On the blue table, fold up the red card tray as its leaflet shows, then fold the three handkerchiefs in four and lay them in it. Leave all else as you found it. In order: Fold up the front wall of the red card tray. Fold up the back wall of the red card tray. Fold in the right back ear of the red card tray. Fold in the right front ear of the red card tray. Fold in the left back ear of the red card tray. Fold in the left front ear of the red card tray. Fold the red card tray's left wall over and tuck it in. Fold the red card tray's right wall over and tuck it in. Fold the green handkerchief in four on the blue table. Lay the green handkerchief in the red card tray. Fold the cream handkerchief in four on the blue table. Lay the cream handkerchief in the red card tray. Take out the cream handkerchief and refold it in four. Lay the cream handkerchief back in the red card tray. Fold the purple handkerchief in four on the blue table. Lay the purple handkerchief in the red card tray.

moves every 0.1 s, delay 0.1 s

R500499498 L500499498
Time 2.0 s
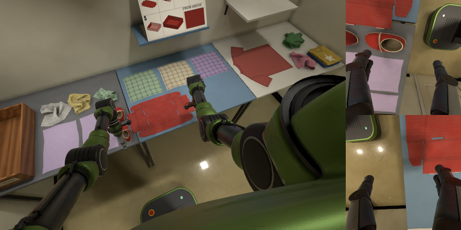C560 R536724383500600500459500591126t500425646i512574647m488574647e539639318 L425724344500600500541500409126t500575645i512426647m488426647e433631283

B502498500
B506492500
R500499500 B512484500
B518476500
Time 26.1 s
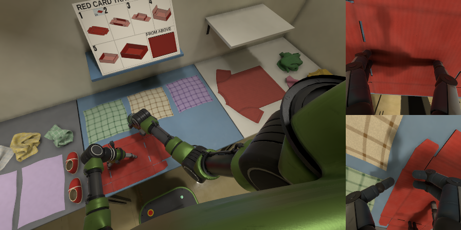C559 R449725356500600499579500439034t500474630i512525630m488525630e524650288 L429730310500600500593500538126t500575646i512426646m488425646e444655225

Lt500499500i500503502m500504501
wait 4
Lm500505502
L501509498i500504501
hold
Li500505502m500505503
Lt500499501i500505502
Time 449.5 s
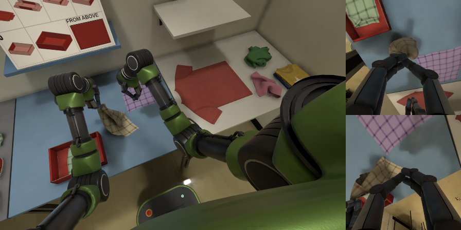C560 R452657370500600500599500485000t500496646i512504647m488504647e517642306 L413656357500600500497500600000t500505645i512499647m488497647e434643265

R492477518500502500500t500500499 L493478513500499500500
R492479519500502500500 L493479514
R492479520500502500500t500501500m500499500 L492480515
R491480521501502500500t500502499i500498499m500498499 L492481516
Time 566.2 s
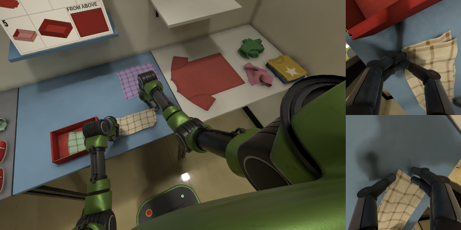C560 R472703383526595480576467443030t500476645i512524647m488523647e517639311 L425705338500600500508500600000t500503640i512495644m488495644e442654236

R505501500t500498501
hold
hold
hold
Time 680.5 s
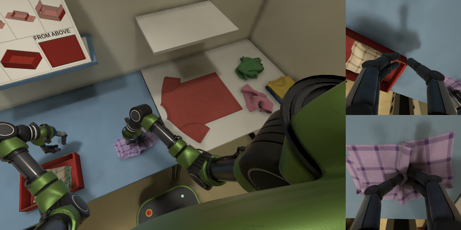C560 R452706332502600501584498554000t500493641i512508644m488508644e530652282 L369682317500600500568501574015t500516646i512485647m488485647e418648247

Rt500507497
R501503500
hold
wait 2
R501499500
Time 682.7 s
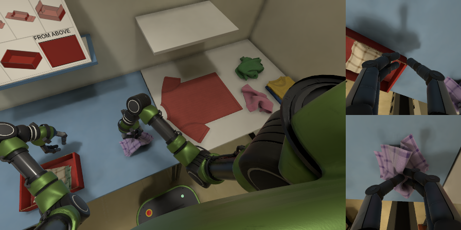C560 R452686332500600500585500552000t500494642i512506645m488507645e528652284 L369682317500600500568501574015t500516646i512485647m488485647e419648247

R500483499t500509496i500491496m500490496
R500482499500502500500
R500482499
R501482499500502500500
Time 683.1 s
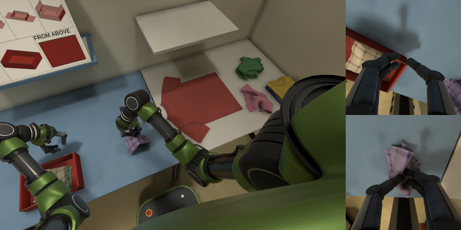C560 R452680331500600500586500550000t500494643i512506645m488507645e527651285 L369682317500600500568501574015t500516646i512485647m488485647e419648247

R501482499
R500482500500502500500
R500482499
R500484499500501500500
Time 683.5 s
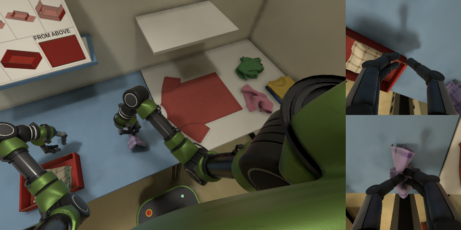C560 R451675331500600500587500549000t500494643i512506645m488507645e526651286 L369682317500600500568501574015t500516646i512485647m488485647e419648247

R501486499500501500500
R501488500500501500500
R501491500
hold
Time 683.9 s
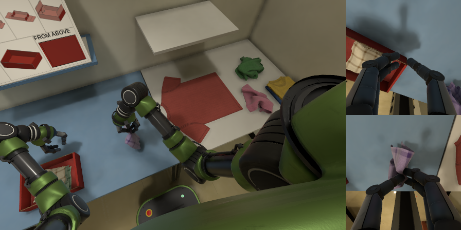C560 R451670331501600500588500548000t500494643i512506645m488507645e525650287 L369682317500600500568501574015t500516646i512485647m488485647e419648247

hold
R501499499
hold
hold
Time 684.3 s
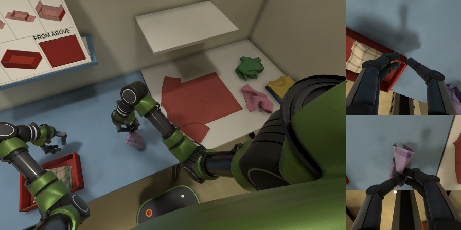C560 R451670331501600500588500548000t500494643i512506645m488507645e524650287 L369682317500600500568501574015t500516646i512485647m488485647e419648247

hold
hold
hold
hold
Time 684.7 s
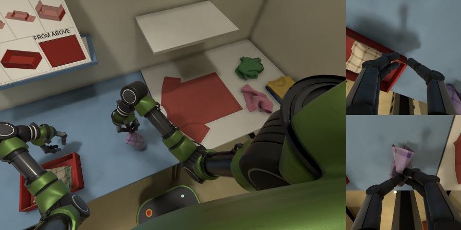C560 R451670331501600500588500548000t500494643i512506645m488507645e524650287 L369682317500600500568501574015t500516646i512485647m488485647e419648247

hold
hold
hold
hold
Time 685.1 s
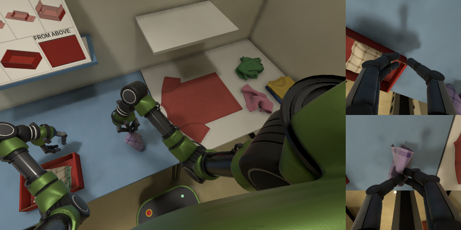C560 R451670331501600500588500548000t500494643i512506645m488507645e524650287 L369682317500600500568501574015t500516646i512485647m488485647e419648247

hold
hold
hold
hold
hold
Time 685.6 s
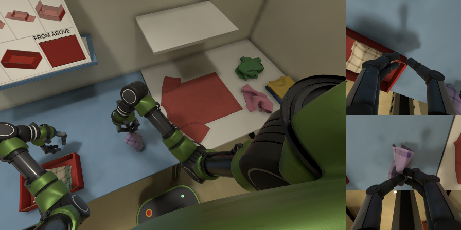C560 R451670331501600500588500548000t500494643i512506645m488507645e524650287 L369682317500600500568501574015t500516646i512485647m488485647e419648247

hold
L505499501t500503500i500497500m500497500
L509500504500500499500t500510500i500490500m500490500
L516500508501501497500i500491500
L522501511501502496500
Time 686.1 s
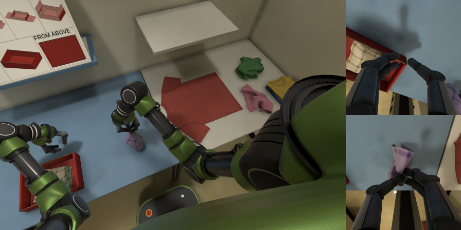C560 R451670331501600500588500548000t500494643i512506645m488507645e524650287 L371682317500600500568500574025t500522646i512479647m488480647e419648247

L528501514501502495500
L532502516501502494500m500499500
L534502518501502494500
L535502519501502494500
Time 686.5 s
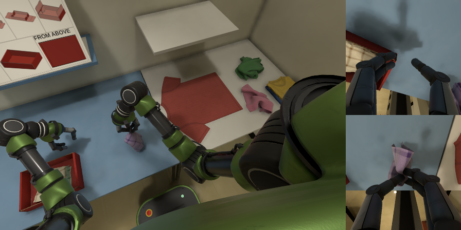C560 R451670331501600500588500548000t500494643i512506645m488507645e524650287 L379682322506600501569496572034t500526646i512475647m488475647e421648248

L535502519501502494500
L535502518501502493500
L534502518501502493500
L535502518501502493500
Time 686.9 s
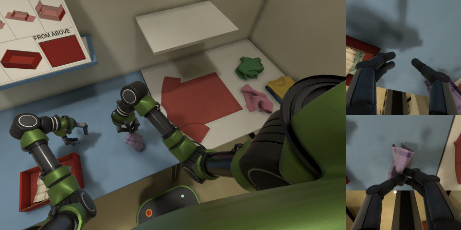C560 R451670331501600500588500548000t500494643i512506645m488507645e524650287 L391683329513599501570490570034t500526646i512475647m488475647e424648249

L535503518501502493500
L535503517500502493500
L535505516500502492500
L535505515500501492500
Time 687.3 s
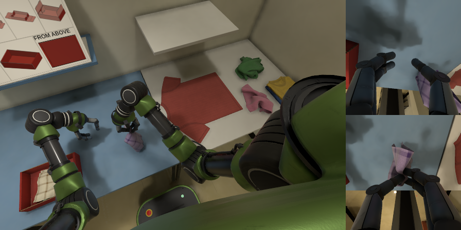C560 R451670331501600500588500548000t500494643i512506645m488507645e524650287 L404685336522597501571483568034t500526646i512475647m488475647e426648252

L535506514500501491500
L535506515500501491500
L535507514500501491500
L535506515500501492500
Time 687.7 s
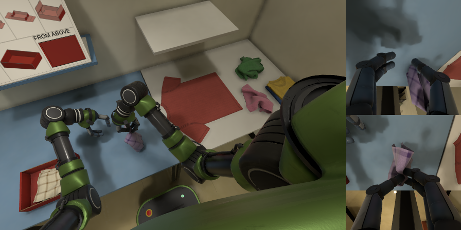C560 R451670331501600500588500548000t500494643i512506645m488507645e524650287 L415687341531595500570477567034t500526646i512475647m488475647e427648254

L532506513500501492500
L528505512500501493500
L522503509500501494500
L516502506500501496500
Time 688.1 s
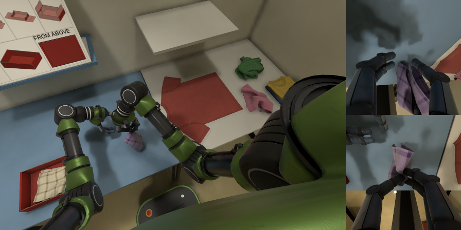C560 R451670331501600500588500548000t500494643i512506645m488507645e524650287 L428689346541591499568470567034t500526646i512475647m488475647e429647257

L510501503
hold
hold
hold
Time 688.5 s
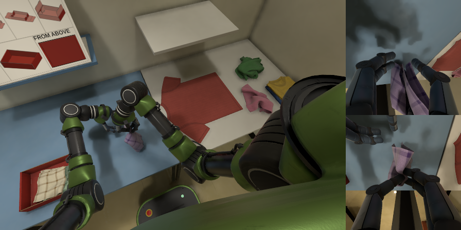C560 R451670331501600500588500548000t500494643i512506645m488507645e524650287 L431690348544590499568468566034t500526646i512475647m488475647e429647257

L502500497
L503500496
L504500493
L505499491
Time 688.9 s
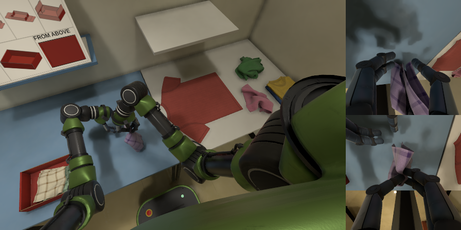C560 R451670331501600500588500548000t500494643i512506645m488507645e524650287 L432690347544590499568468566034t500526646i512475647m488475647e430647256

L507499489
L508500488
L509500487
L509500486
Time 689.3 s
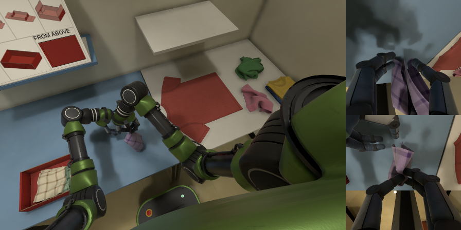C560 R451670331501600500588500548000t500494643i512506645m488507645e524650287 L434690343543590499568468566034t500526646i512475647m488475647e432649252

L510500486
L510500487
L510500489
L509500490
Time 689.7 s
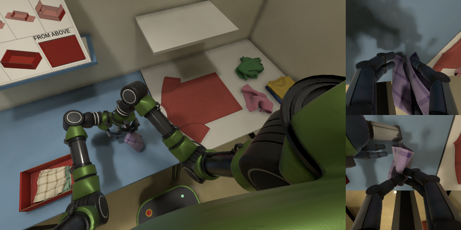C560 R451670331501600500588500548000t500494643i512506645m488507645e524650287 L437690338543590499568468566034t500526646i512475647m488475647e434651248

L507500492
L505500494
hold
hold
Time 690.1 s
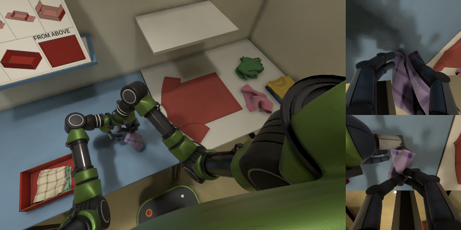C560 R451670331501600500588500548000t500494643i512506645m488507645e524650287 L439691336544590499568468566034t500526646i512475647m488475647e435651246

L501499499
hold
hold
hold
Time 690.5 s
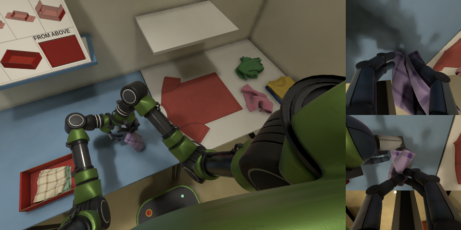C560 R451670331501600500588500548000t500494643i512506645m488507645e524650287 L439690336544590499568468566034t500526646i512475647m488475647e435651245

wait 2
Lt500498500i500501500m500501500
Lt500494500i500505500m500505500
hold
Lt500494500i500505500m500505500
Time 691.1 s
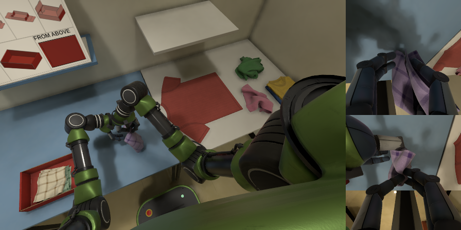C560 R451670331501600500588500548000t500494643i512506645m488507645e524650287 L439690336544590499568468566028t500523646i512478647m488477647e435651245

Lt500494500i500505500m500505500
Lt500494500i500505500m500505500
Lt500494500i500505500m500505500
Lt500494500i500505500m500505500
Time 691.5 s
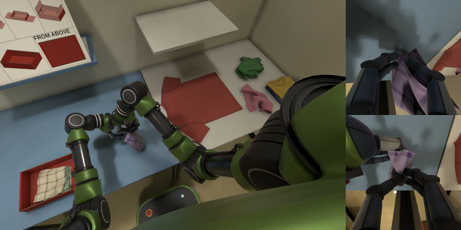C560 R451670331501600500588500548000t500494643i512506645m488507645e524650287 L439690336544590499568468566016t500516646i512483647m488483647e435651245

Lt500494500i500505500m500505500
Lt500494500i500505500m500505500
Lt500494500i500505500m500505500
Lt500494500i500506500m500505500
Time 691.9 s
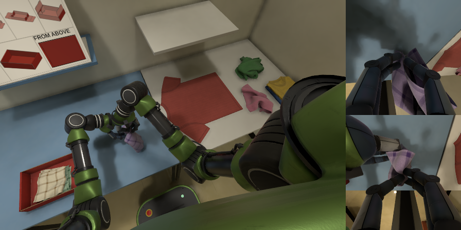C560 R451670331501600500588500548000t500494643i512506645m488507645e524650287 L439690336544590499568468566001t500508646i512490647m488489647e435651245

Lt500494500i500506500m500505500
Li500506500m500505500
Lt500496499i500507499m500506499
Li500508498m500507499
Li500505498m500505499
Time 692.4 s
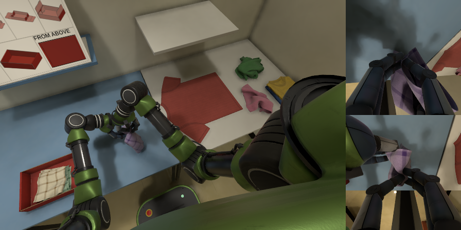C560 R451670331501600500588500548000t500494643i512506645m488507645e524650287 L439690336544590499568468566000t500506647i512493648m488493648e435651245

Lt500485492i500512494m500510495
Lt500476486i500519490m500517491
Lt500470481i500524487m500522488
hold
L502499499
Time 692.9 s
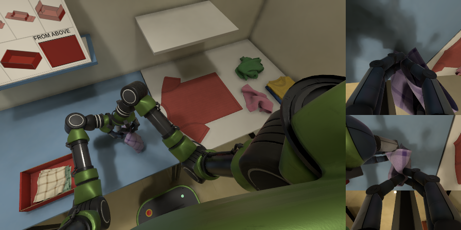C560 R451670331501600500588500548000t500494643i512506645m488507645e524650287 L439690336544590499568468566000t500503646i512495647m488495647e435651245

Lt500474483
hold
L502500500
hold
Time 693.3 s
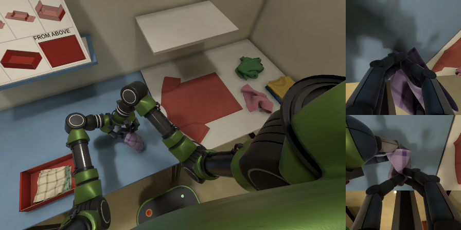C560 R451670331501600500588500548000t500494643i512506645m488507645e524650287 L439690336544590499568468566000t500503646i512495647m488495647e435651245

hold
L501499500
hold
L502498499
hold
L502499499
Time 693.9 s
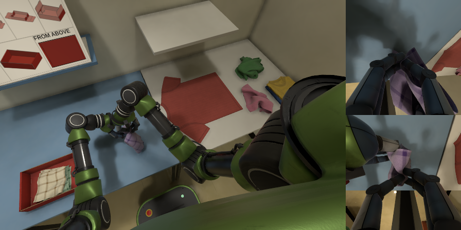C560 R451670331501600500588500548000t500494643i512506645m488507645e524650287 L440690337544590499568468566000t500503646i512495647m488495647e436651245

hold
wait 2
L500498499
L498498499
L495497498
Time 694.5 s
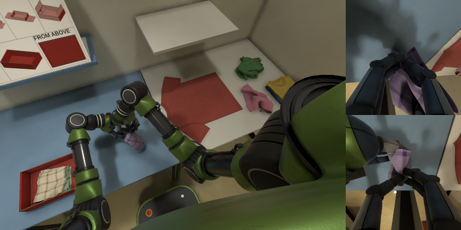C560 R451670331501600500588500548000t500494643i512506645m488507645e524650287 L440690337544590499568468566000t500503646i512495647m488495647e436651245

L493497497
L491496496
L490495496
L490495496
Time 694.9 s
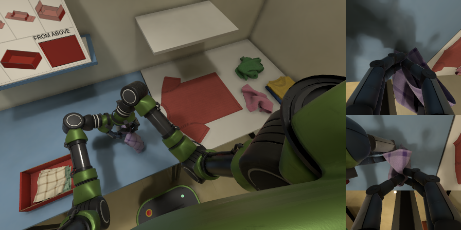C560 R451670331501600500588500548000t500494643i512506645m488507645e524650287 L437689336544590499568468566000t500503646i512495647m488495647e435651245

L491495497
L492496497
L495497498
hold
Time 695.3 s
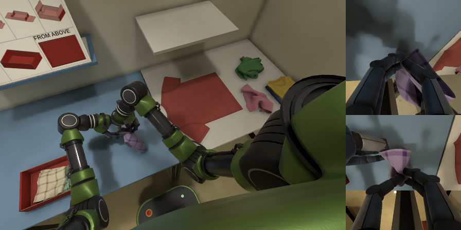C560 R451670331501600500588500548000t500494643i512506645m488507645e524650287 L434688335544590499568468566000t500503646i512495647m488495647e434651246

hold
hold
hold
hold
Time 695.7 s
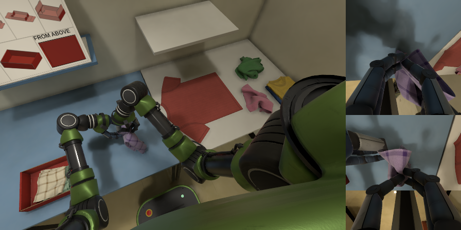C560 R451670331501600500588500548000t500494643i512506645m488507645e524650287 L433688335544590499568468566000t500503646i512495647m488495647e434651246

hold
R500501499500501501500 L499499499
R500503499 L497500499
R499506500499501502500 L494500498
R498509500499500502500 L492500497
R497511500499501503500 L489499497
